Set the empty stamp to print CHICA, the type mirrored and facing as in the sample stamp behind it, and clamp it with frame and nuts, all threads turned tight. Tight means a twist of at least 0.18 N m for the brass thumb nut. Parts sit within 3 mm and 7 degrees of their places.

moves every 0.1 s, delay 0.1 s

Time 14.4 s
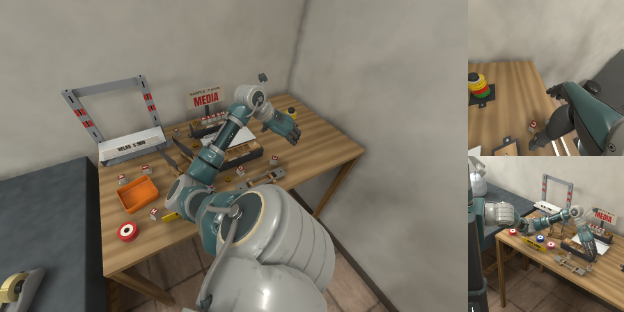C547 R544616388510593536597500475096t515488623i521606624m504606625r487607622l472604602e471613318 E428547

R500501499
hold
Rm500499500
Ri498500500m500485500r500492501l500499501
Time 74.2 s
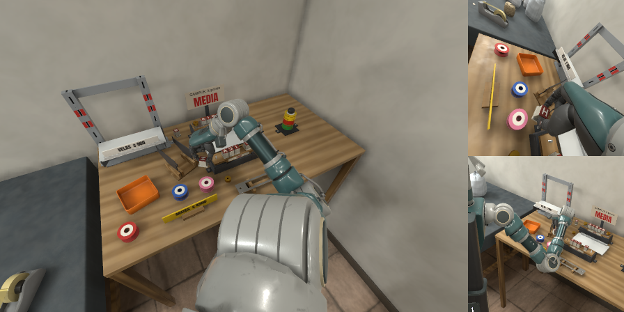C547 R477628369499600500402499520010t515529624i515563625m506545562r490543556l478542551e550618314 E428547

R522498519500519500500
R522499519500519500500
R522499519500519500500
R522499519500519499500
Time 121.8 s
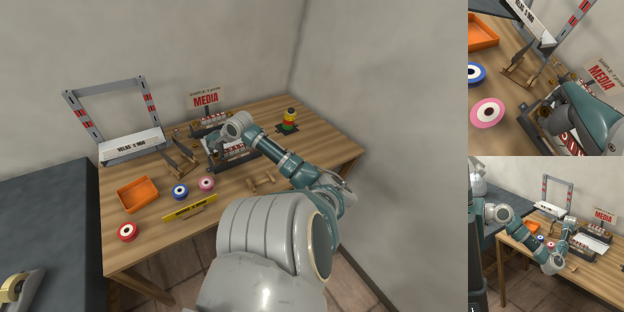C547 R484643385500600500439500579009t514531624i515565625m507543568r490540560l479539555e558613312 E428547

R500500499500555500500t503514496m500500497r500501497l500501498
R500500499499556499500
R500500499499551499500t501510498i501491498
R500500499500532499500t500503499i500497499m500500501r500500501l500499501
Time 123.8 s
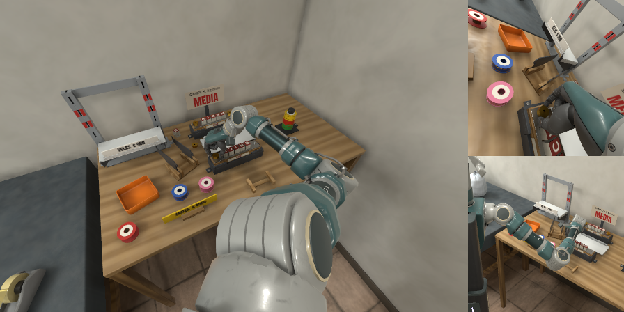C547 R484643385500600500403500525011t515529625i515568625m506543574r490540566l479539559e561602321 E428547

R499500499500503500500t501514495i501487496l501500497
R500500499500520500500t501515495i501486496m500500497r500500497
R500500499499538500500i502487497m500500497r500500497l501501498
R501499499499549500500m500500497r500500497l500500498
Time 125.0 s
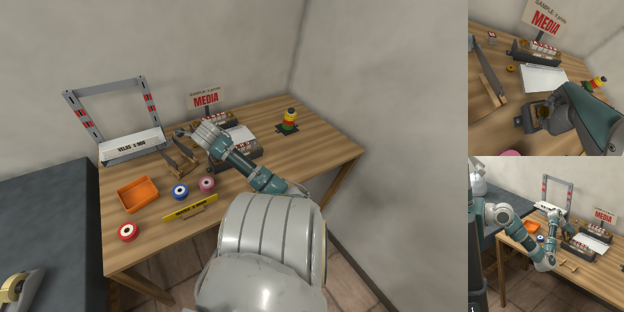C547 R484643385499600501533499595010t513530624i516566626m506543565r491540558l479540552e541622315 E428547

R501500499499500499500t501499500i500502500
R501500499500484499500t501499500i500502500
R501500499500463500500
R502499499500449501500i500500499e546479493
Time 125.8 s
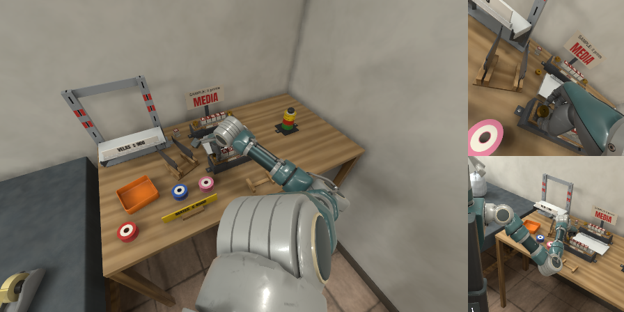C547 R484643385501600499434501575013t514528624i516568626m506543566r491540559l478539553e562607315 E428547

R499499500501448501500
R499498500501457501500t501504500m500500508r499501507l500500507
R499498500500476502500t501505500
R499499499500491501500
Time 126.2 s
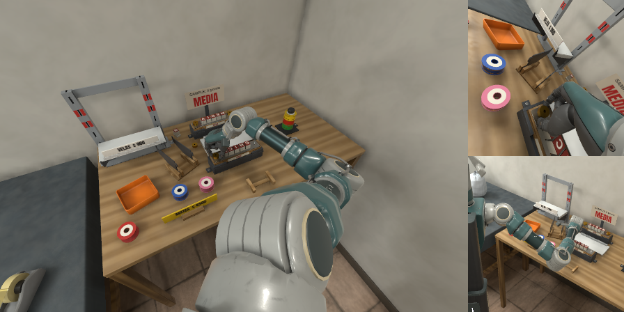C547 R483643386500600500403500526011t515529625i516568626m506543572r490540564l478539558e563599322 E428547

R500499498t500504499i500495499l501500501
R500499499500501500500t501509497i501490497m500500498r500500498l501500498
Rt501514495i501486496m500500497r500500497
R499500499500509500500m500500497l501500497e499507495
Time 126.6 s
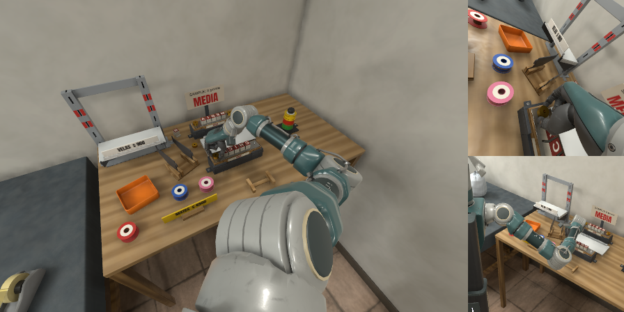C547 R484643386500600500403500525009t515530624i516566625m506543573r490541564l479539558e563599322 E428547

R500500498500528500500m500500497r500500497e497522483
R500499498500545499500i502488497m500500497r500500497l501500498e495529477
R500500499499552499500m500500497l500500498
R500500499499553500500m500500497r500501497l500500498
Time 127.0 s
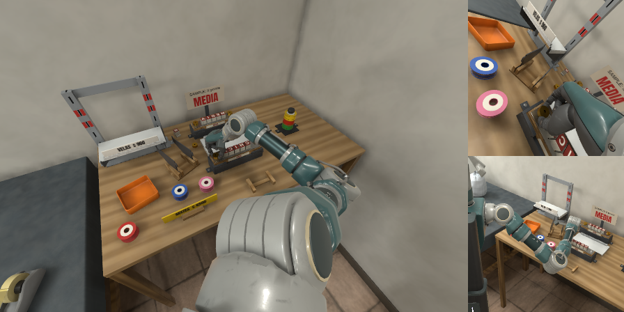C547 R484643385500600500431501573009t514531624i516565625m506543568r490540561l479539555e561609314 E428547

R500500499500555500500
R500500499500556499500t503513497m500500497r500501497l500501498
R500500499500556499500e459520509
R500500499500551499500
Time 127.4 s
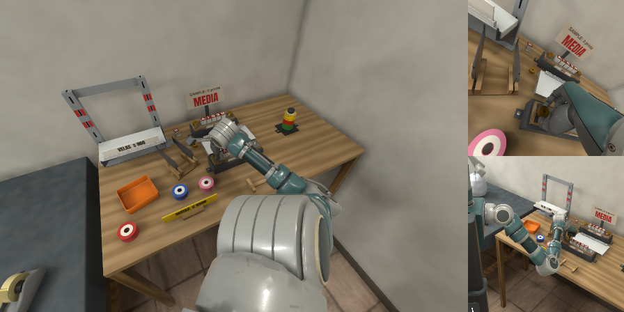C547 R484643385499600500505500600009t514530624i516565625m506543565r490541558l478540553e547619314 E428547

R500499499500531499500m500501498r500501498l500501498e474505510
R500499499499511499500
hold
hold
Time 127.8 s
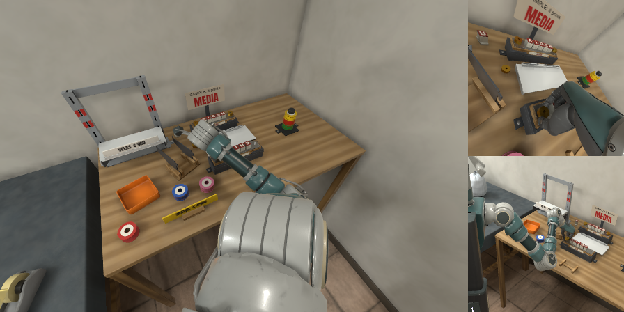C547 R484643385500600500532500595009t514530624i516565625m506544563r490542556l478541551e541621316 E428547

hold
hold
R502500499
hold
hold
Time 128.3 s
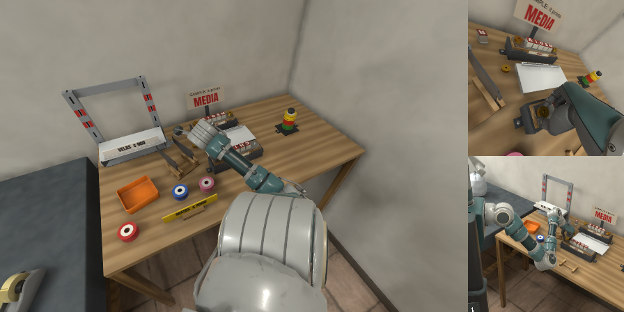C547 R484643385500600500532500595009t515530624i516565625m506544563r490542556l478541551e541621316 E428547

Ri501489497m500501500r500501500l500501500
Rt501506499i500495499
R501500499500501500500t500499500i500501500m500499500r500499500l500499500
Rm500499500r500499500l500499500
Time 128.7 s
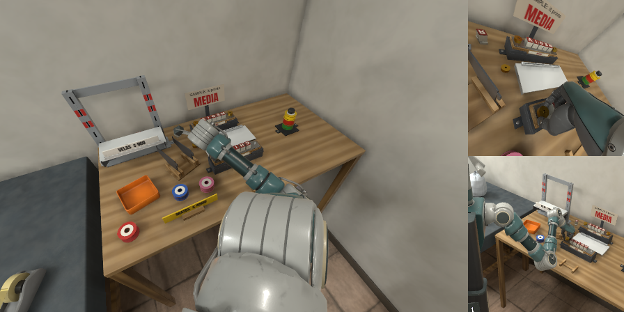C547 R484643385500600500533500595011t515529625i515565625m506545563r490543556l478542551e541621316 E428547

R501500499500496500500t500499500i500502500
R500500499500476500500t500499500i500502500
R500499500501456500500
R501499499501447501500t500499500i501500500
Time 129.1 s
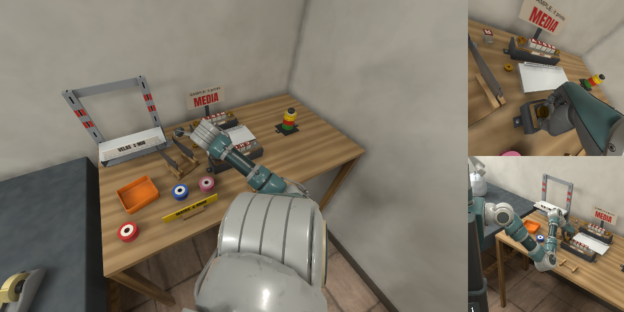C547 R484643386501600499500501600014t515527625i516568625m506544563r490542556l478541551e549618314 E428547

R501499499501445501500i500499500
R500498500501445501500i500498500
R499498500501446501500
R499498500500447501500
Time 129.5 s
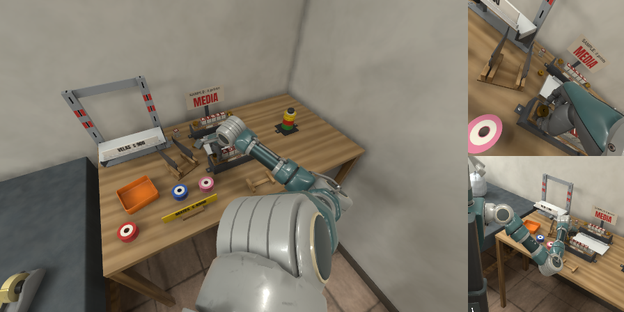C547 R484643386501600500429501570014t515527625i516568625m506544563r490542556l478541551e562606316 E428547

R499498499500449502500t500502500i499500500m500499505r500499504l501499504
R498498499501464502500t500506500m500499511r500498510l501498509
R499498499501483501500r500499509
Rt500501500i500499500
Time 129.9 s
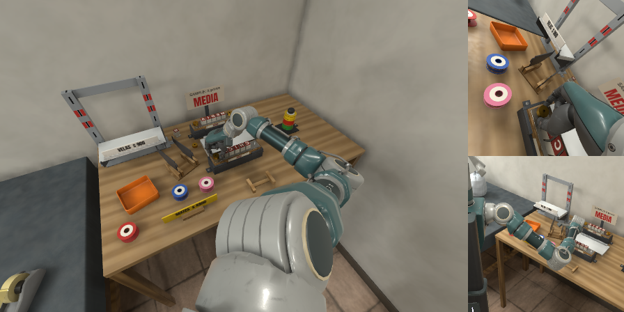C547 R484643385500600500403500525010t515530625i515568625m507543572r490540564l478539559e563599322 E428547

Rt500505498i501494499l501500500
R499500499500501500500t501510496i502488497m500500498r500500497l501500497
R500500499500502500500t501514495i502485496m500500497
R500500499500516500500i502487496m500500497l501500497e499513491
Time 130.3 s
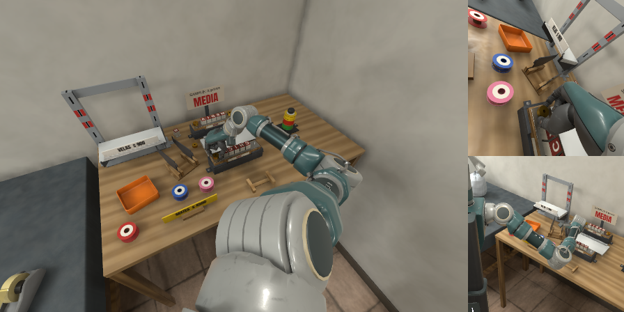C547 R484643386500600500403500525009t515531624i515566625m507543572r490540564l479539558e563599322 E428547

R500500499499535500500m500500497r500500497l501500497e497525480
R500500498499547500500m500500497
R500500498500552500500m500500497r500500497l500500498e489526483
R500500499500554499500t503513497m500500497r500500497l500500498
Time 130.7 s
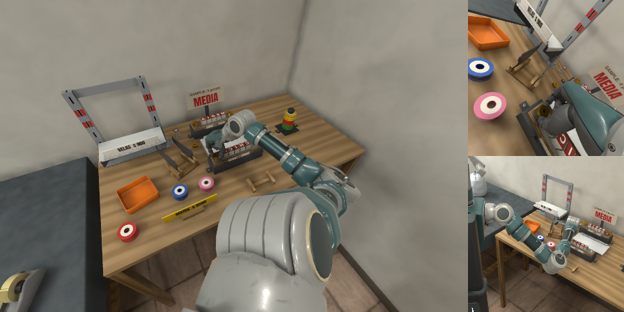C547 R484643385500600500428500570008t514531624i516566625m507543568r491540561l480539555e561610314 E428547

R500500499500555499500
R500500499499555499500m500500497r499501498l500501498
R500500499499556500500e459517511
R500500499500546499500t501508498i500493498m500500499r500500499
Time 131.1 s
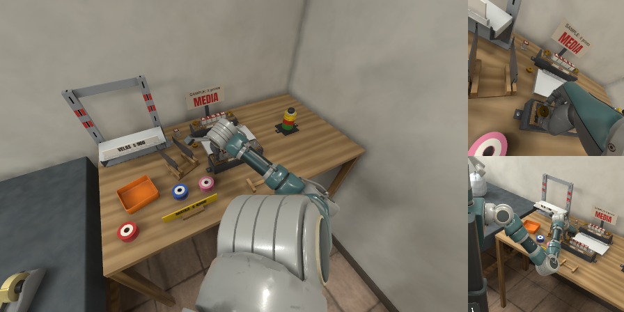C547 R484643385499600499501501600008t515531624i516566625m507543565r490540558l479540552e546620314 E428547

R500500499500525499500t500501500i500499500m500500501r501499501l500499501
R501500499t500499500i500501500m500500502
Rt501498500i501502500
R501500499500489499500
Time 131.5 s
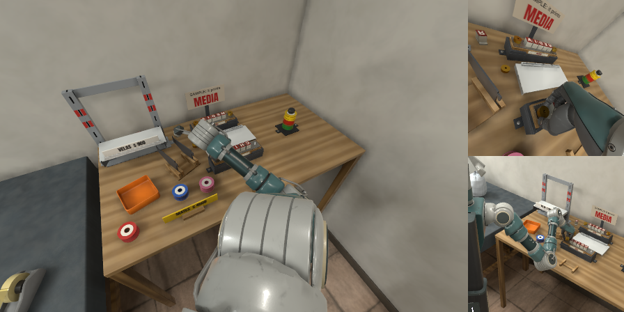C547 R484643385499600500533500594011t514529624i516567625m507543566r491540558l479539553e541621316 E428547

R501500500500468499500
R501499500501451500500e544480493
R501498499501445501500i500498500
R501498499501444501500
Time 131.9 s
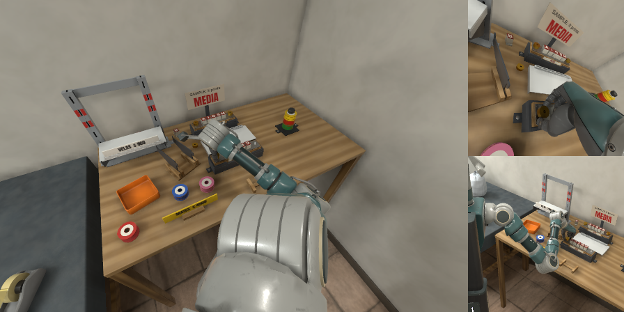C547 R484643386501600500473501596013t515528624i516568625m507543566r491540559l479539553e555614314 E428547

R500498500501445501500i500497500
R499499500501447501500i500497500
R499499500500448501500
R499498499500453501500t500503500i499501500m499500508r499501508l500500507
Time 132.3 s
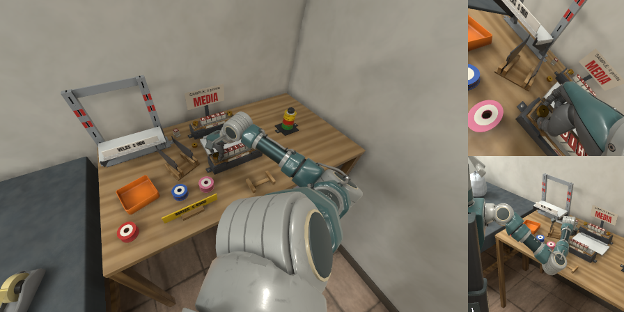C547 R484643386501600500413501549012t515528624i516568625m507543566r491540559l479539553e564601319 E428547

R499498499501471502500t500505500
Rr499501506
R500499498500498500500t500503499i500496499m500501502r500500501l500501501
Rt501508497i501490498m500501498r500500498l501501498
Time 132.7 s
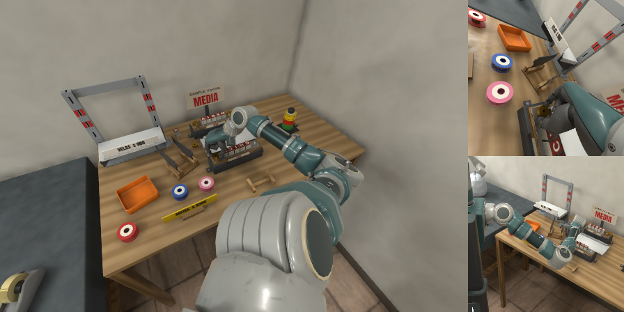C547 R484643385500600500403500525010t515530625i515569625m506543574r490540566l478539560e563598322 E428547

R499500500500501500500t502512496i502486497m500500497r500500497
R499500499500506500500t501513496i502486496m500500497r500500497l501500497
R500500498499523500500m500500497r500500497e498519485
R500500498499541500500i501488497m500500497r500500497l500500498e495529478
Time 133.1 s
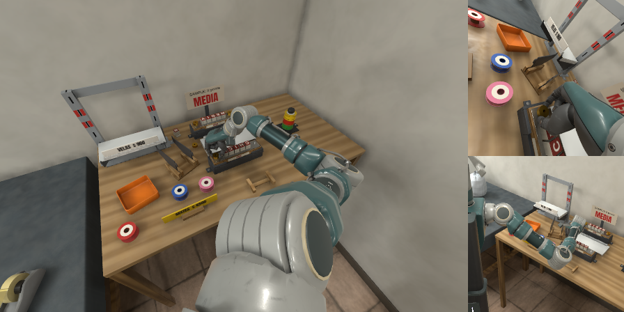C547 R484643385500600500405500531008t515531624i516566625m506543571r490540563l479539557e563601320 E428547

R500500499500550500500t502513496m500500497r500500497l500500498
R500500499500552499500t503513496m500500497r500500497l500500498
R500500499500554499500e475528491
R500500500500556500500m500500497r500501497l500501498
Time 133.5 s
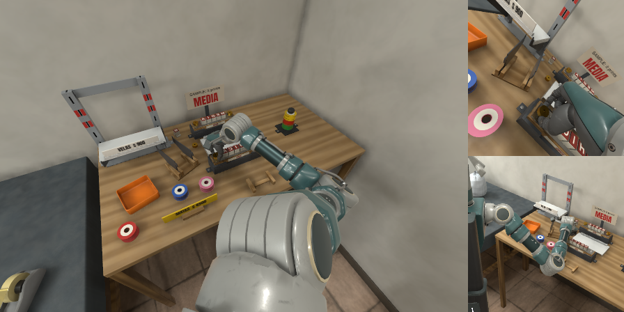C547 R484643385500600500459500591008t515531624i515566625m506543566r490540559l479540554e557613313 E428547

R500500499500556500500e461522507
R500500499499554499500t502511497i502489497e460513515
R501500500499538499500t501505499i501495499m500500501r500500501
R501500500500517499500t500499500i500501500l500499501
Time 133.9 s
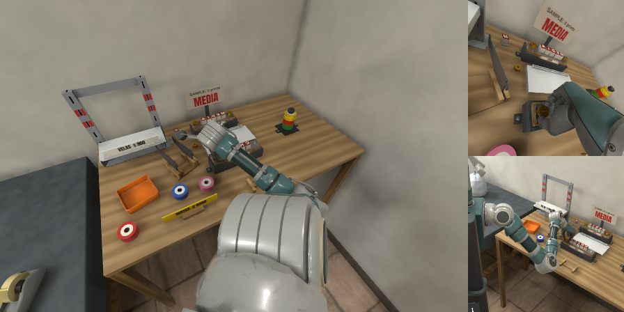C547 R484643385499600500530500595009t514530624i516566625m506543565r490541558l479540553e542621316 E428547

R501500499r500499501
R501500499500498499500t501499500i500502500
R501500500500481500500
R501499500500459500500i500501500
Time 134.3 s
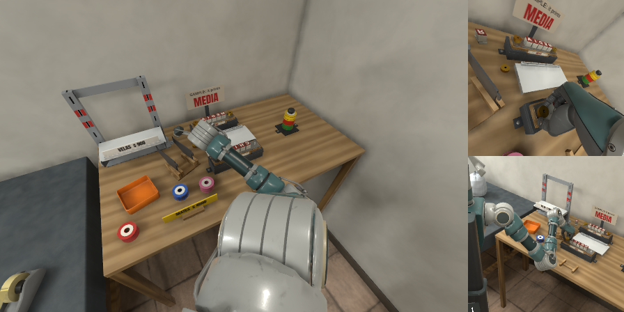C547 R484643385500600500523500597012t515528624i516568625m506543566r490540559l478540553e544620315 E428547

R501499499500447500500e546477493
R501499499501444501500t499501499
R500499500501445501500
R500499500501446501500
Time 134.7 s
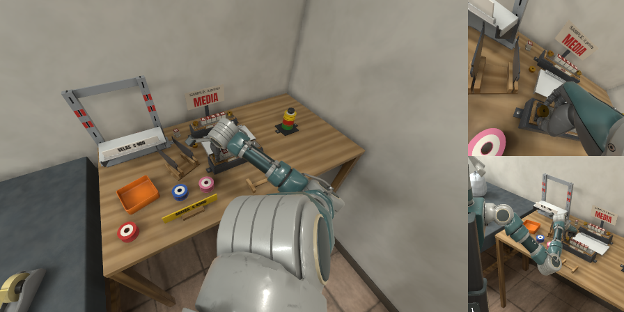C547 R484644386501600500447501585012t515529624i515569625m506543566r490540559l478539553e560609315 E428547

R499498500501447501500
R499498500501448502500e503476520
R499498500500460502500t501502501i500501500m500500509r500500507l501500506
R499498499500479501500
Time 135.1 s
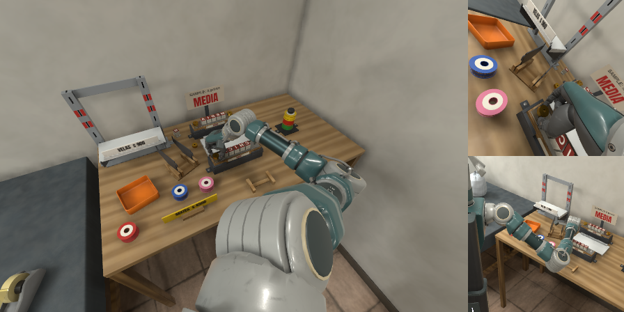C547 R484643386500600500406500535012t515529623i515569625m506543566r490540559l478539554e563599322 E428547

Rt500502501
Rt500502499i500496499m500501501
Rt501507498i501490498m500500498r500501498l500500499
R500500500500501500500t501512496i501486497m500500497r500500497l500500497
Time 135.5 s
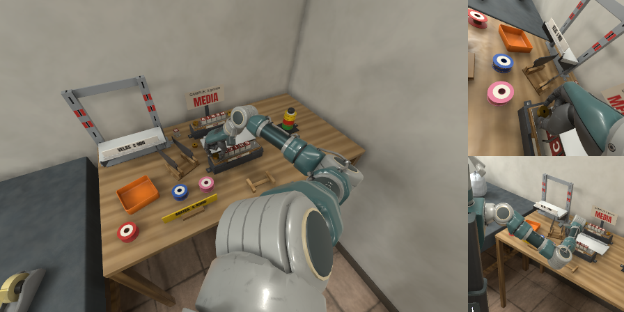C547 R484643385500600500403500524011t515530624i515568625m506543574r490540565l479539559e563598322 E428547

R500500500500512500500t501512496m500500497e500508493
R500500499500531500500t501513496i501489497m500500497r500500497l501500497e499522482
R500500498500546500500m500500497r500500497e496528478
R500500499500552500500i502488497m500500497l501501498
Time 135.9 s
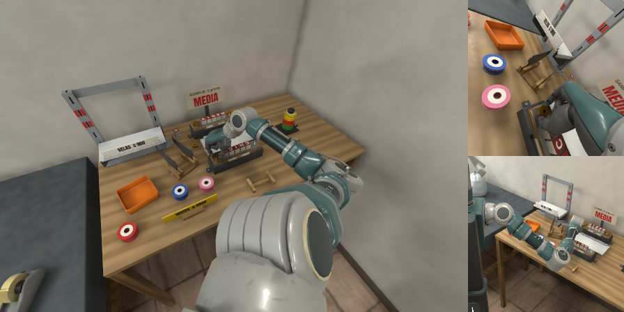C547 R484643386500600500420500560008t514531624i515566625m506543569r491540561l479539555e563606316 E428547

R500500499499553499500t502512497m500500497r499500497l500500498
R500500499499554499500
R500500499500556499500m500500497r500501497l500500498
R500500499500556499500e459520509
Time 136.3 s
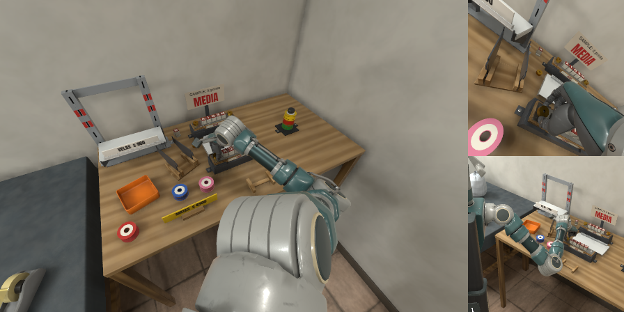C547 R484643385500600500487500599009t514531624i516566625m506543566r490540558l479540553e552616314 E428547

R500500499500549499500
R501500499500529499500i501489497m500501498r499501499l500501499
R501500499
hold
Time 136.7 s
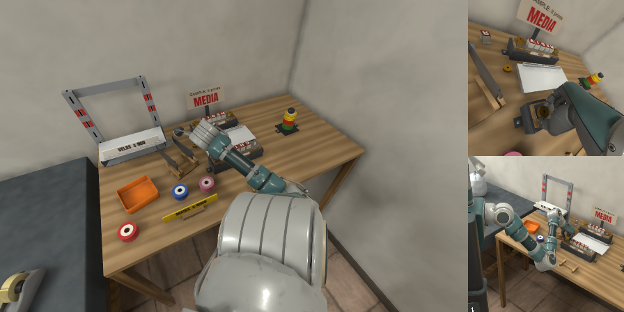C547 R484643385500600500532500595009t514531624i516565625m506544563r490541557l478541552e542621316 E428547

R501500499500500500500t503513496m500501499r500502499l500501499
hold
Rt501509498i500493498r500501500
Rt500502500i500498500m500499500r500499500l500499501
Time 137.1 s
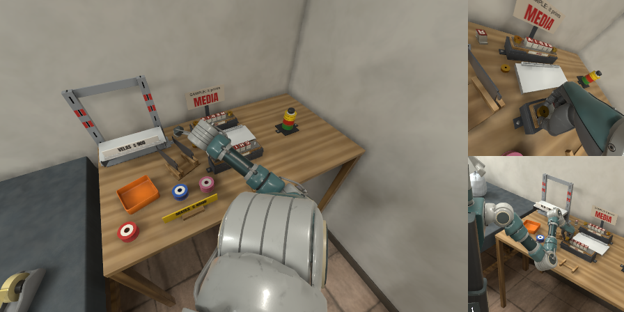C547 R484643385500600500532500595010t515531624i516565625m506545562r490543556l478542551e541621316 E428547

R501500499500501500500t499499500i500501500m500499501
Rt500499500i501501500r500499500
R500500499500493500500i500501500e509495501
R500500500500472500500
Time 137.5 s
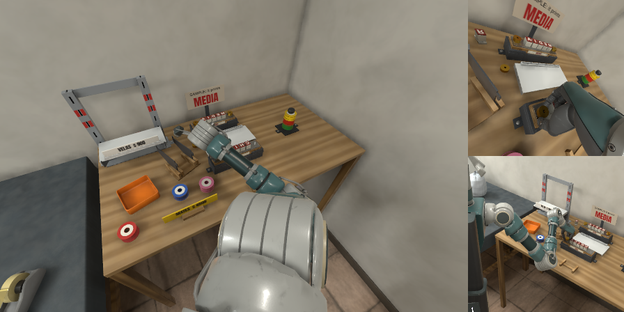C547 R484643385500600500532500595012t515528624i516567625m506544563r490542556l478541552e543620316 E428547

R501499500500453500500
R502499499501445501500
R500499500501445501500
R499499500501447501500i501499500
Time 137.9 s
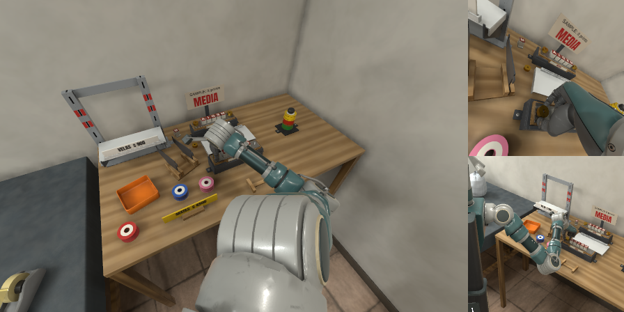C547 R484643386501600500458501591013t515528624i515568625m506544563r490542556l478541552e559611314 E428547

R499499500501448501500
R499498499501449501500
R499498499501451501500t500501500i499501500m500499508r500499507l501498506
R499498500500466501500t500504500m500499511r500499510l501498508
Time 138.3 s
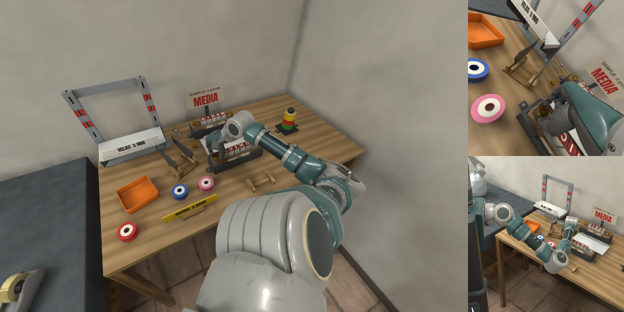C547 R484643385501600500407501538012t515529624i516568625m506544565r490541558l478540553e564599321 E428547

R499499500500484501500
Rt500501500i500499500
R500499498500500500500t501506498i501493499m500501500r500500499l500501499
Rt501512496i502488497m500500497r500500497l501500497
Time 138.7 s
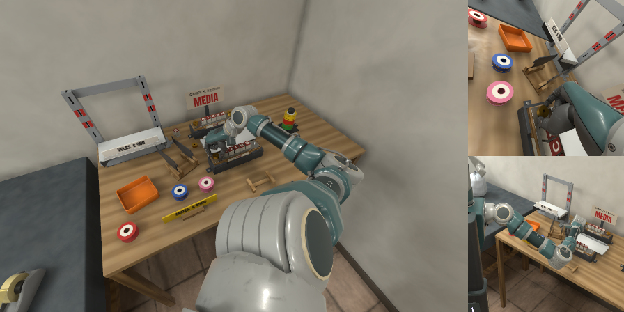C547 R484643386500600500403500524011t515530624i515568625m507543574r490540566l478539559e563598323 E428547

R499500499500502500500t501514496i501487497l501500497
R499500499500517500500m500500497r500500497l501501497e499514489
R500500498500537500500i501488497m500500497r500500497l501501497e498526479
R500500498500549500500m500500497
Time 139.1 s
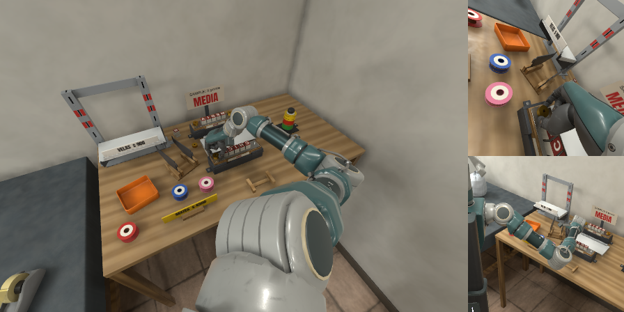C547 R484643385500600500413500549009t515531624i515566625m507543570r490540562l479540555e563603318 E428547

R500500499499552499500m500500497r500500497l500500498e488526484
R500500499499553499500
R500501499500555500500t503513496m500500497r500501497l500500498
R500500499500556500500
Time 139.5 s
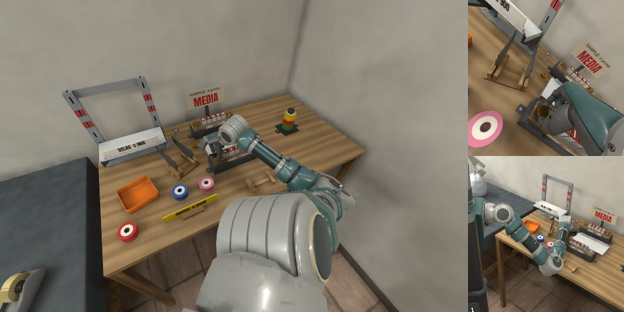C547 R484643385500600500472500596009t514531624i515566625m507543567r490541559l479540553e555615313 E428547

R500500499499556499500m500500497l500501498e459516514
R500500500500544499500t501507498i501494498m500500499l500501500
R501500500500523499500t499500500i500499500m500500502r500499501l500500501
R501500499t500499500i500501500
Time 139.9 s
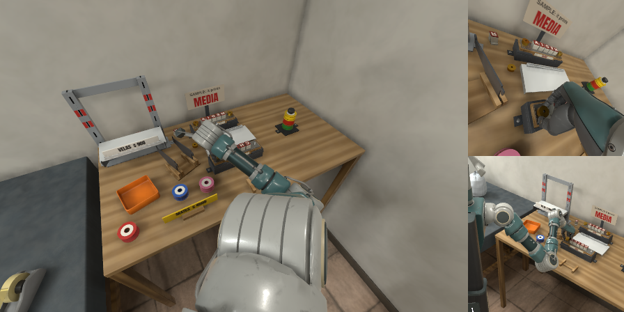C547 R484643385499600501532500595010t514530624i515566625m507543565r490541558l478541552e542620316 E428547

Ri500502500
R501500499500487499500t501499500i500502500
R501500500500465499500e533486495
R501499500501450500500
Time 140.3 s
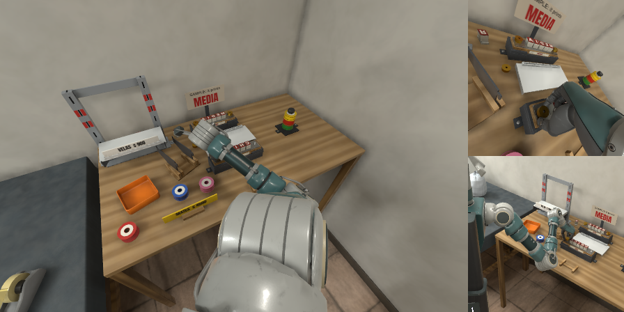C547 R484643385501600500511500599013t515528624i515568625m507543567r490540558l478540553e548618316 E428547

R501499499501445501500i500499500
R500499500501445501500t499501499
R500499500501447501500t499501500
R500498500501449501500
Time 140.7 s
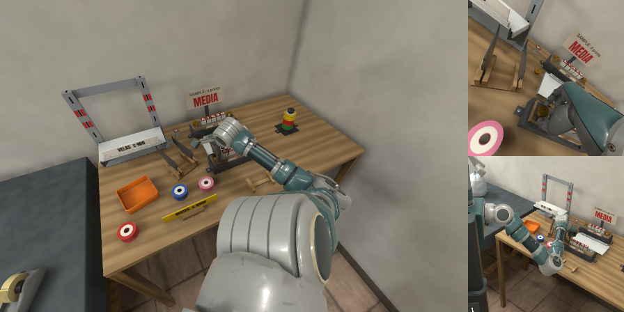C547 R484644386501600500437501577012t514528624i515568625m507543567r490540558l478540553e562606316 E428547

R499498500500450501500i500499500
R499498500500454501500t501502500i500501500m499500508r500500508l500499507
R499498499501471501500t501505500
R499499499501488501500
